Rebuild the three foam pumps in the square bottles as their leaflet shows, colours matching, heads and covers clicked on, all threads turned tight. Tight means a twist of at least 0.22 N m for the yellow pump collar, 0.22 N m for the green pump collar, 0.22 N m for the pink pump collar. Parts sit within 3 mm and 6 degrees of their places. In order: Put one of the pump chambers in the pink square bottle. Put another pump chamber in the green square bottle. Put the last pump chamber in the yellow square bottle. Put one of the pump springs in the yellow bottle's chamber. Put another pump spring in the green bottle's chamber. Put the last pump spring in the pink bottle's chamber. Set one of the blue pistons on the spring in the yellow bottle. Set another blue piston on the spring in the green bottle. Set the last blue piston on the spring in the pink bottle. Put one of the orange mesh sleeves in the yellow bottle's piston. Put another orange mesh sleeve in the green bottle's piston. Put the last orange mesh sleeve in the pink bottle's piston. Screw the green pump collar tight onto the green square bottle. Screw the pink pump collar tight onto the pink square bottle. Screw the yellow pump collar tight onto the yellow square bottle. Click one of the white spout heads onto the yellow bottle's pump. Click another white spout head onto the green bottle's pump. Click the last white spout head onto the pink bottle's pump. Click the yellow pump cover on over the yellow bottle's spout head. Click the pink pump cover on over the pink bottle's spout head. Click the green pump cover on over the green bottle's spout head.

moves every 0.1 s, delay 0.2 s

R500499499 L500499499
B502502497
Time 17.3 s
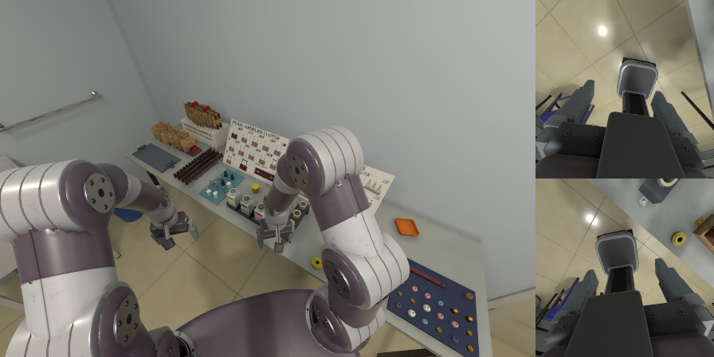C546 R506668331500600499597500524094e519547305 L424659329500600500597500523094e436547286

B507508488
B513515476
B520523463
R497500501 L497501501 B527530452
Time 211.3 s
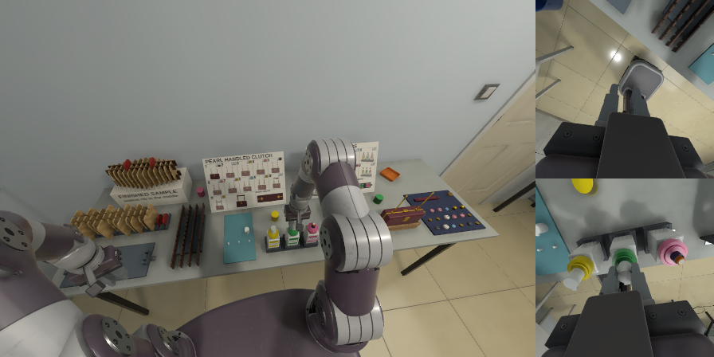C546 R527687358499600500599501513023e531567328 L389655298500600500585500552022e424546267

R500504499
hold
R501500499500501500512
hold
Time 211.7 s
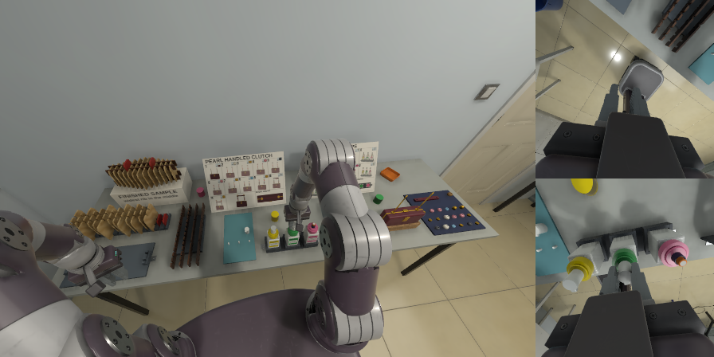C546 R527689358499600500599501513023e531568329 L389655298500600500585500552022e424546267

hold
hold
hold
hold
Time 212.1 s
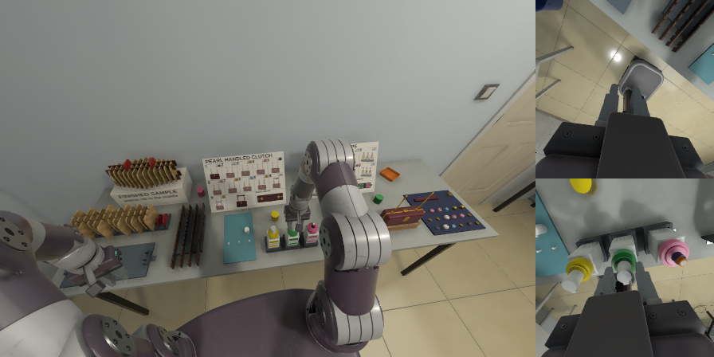C546 R527689358499600500599501512035e531568329 L389655298500600500585500552022e424546267

hold
hold
R500499498
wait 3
R500486499
R497473500
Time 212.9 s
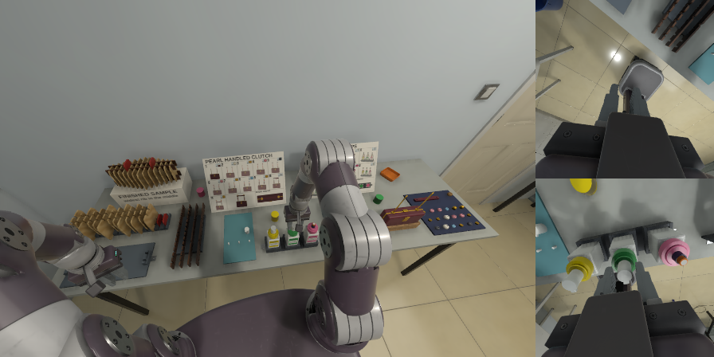C546 R527689358499600500599501512035e531568329 L389655298500600500585500552022e424546267

R484470504500504500500
R468477508500508500500
R457489512500511500500
R452500513500512500500
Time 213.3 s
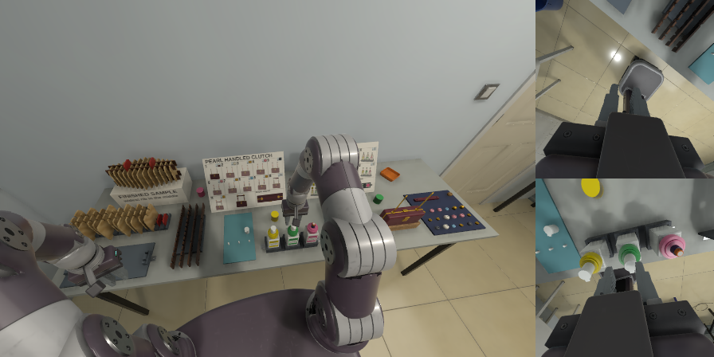C546 R520678360500600500600500507035e527561324 L389655298500600500585500552022e423546267

R452508513500512501500
R452513513500512501500
R454518512500512501500
R455521511500512501500
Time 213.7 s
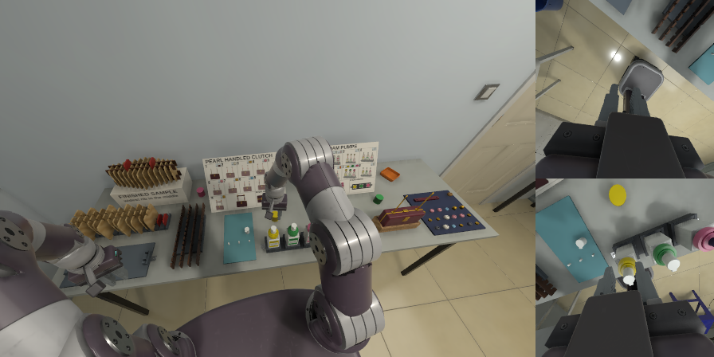C546 R500681366501600500599499489035e516568327 L389655298500600500585500552022e424546267

R457526511501511501500
R461530511501510501500
R466536509501509501500
R472540507501507502500
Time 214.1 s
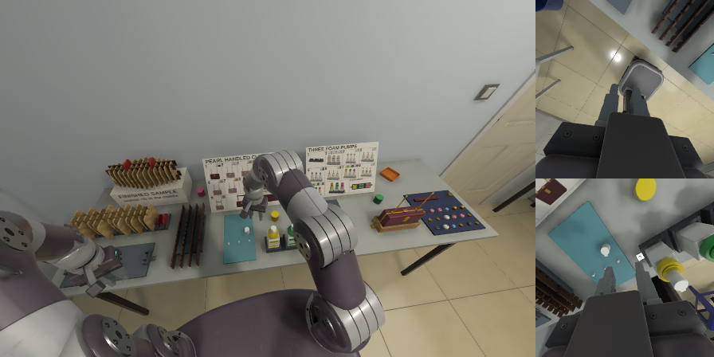C546 R482692371501600499596499473035e504581331 L389655297500600500585500552022e424546267

R481542505501505502500
R490540503501503501500
R496529501
R499516500
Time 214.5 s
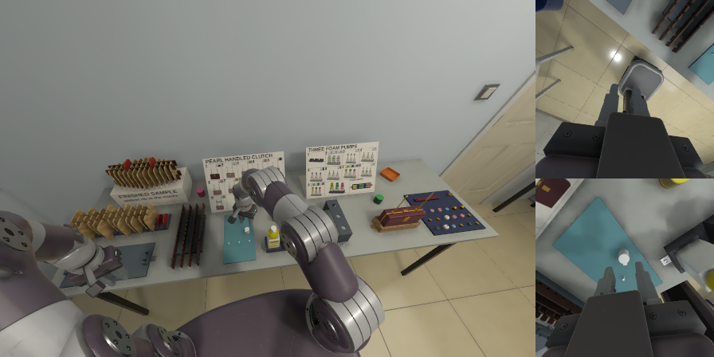C546 R474706373501600499594499466035e499595334 L389655297500600500585500552022e424546267

R501506500
hold
hold
hold
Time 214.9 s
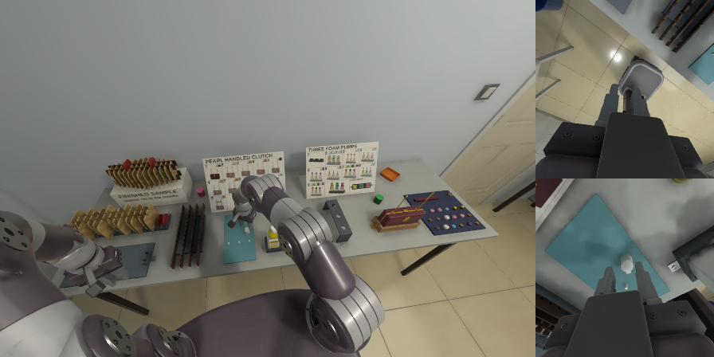C546 R473713373500600500594500466035e497602335 L389655297500600500585500552022e424546267

hold
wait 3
R502506497500496500500
R502514494500493500500
R501520495500495500500
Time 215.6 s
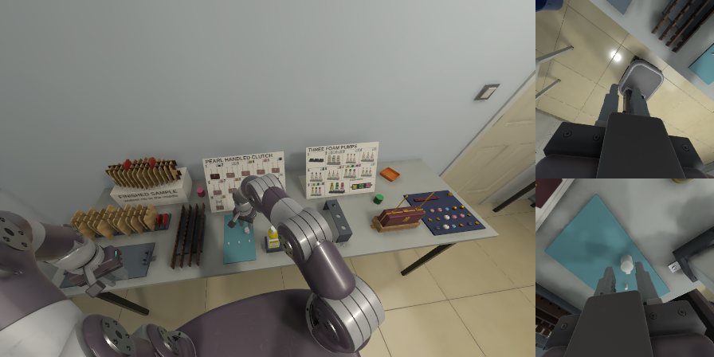C546 R473714373500600500595500468035e497603335 L389655297500600500585500552022e424546267

R501520498
R501513499
R501504500
hold
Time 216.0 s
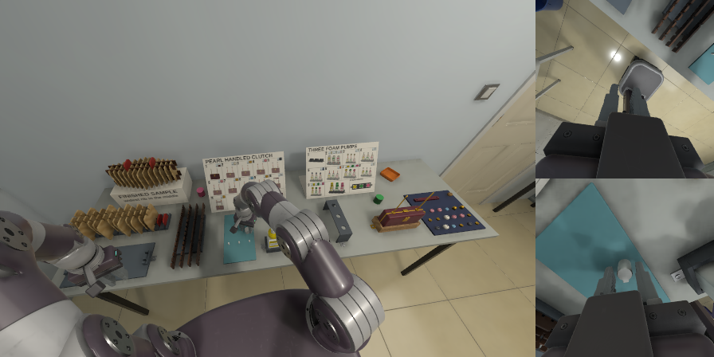C546 R474722372501600500596499472035e497609335 L389655297500600500585500552022e424546267

hold
R501498499500500501465
hold
hold
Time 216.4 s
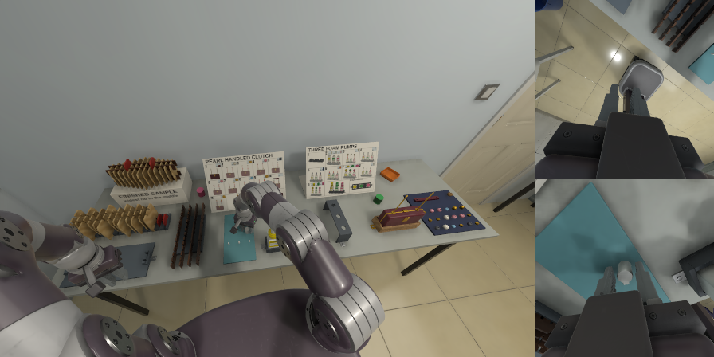C546 R473722372500600500596500472026e497610335 L389655297500600500585500552022e424546267

hold
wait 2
R503486499
R506471499500499500500
R514460498500497500500
